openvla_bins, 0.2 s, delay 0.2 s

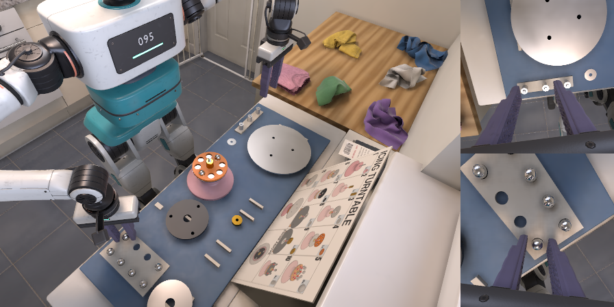R -281 219 726, -4 62 78, -99 8 -12, 30. L 126 -213 891, -4 62 78, -60 61 -51, 50. Base. Camera 746, 4 -62 -78

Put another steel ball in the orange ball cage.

129 124 123 128 128 128 30 128 128 128 128 128 128 100 128 128 128
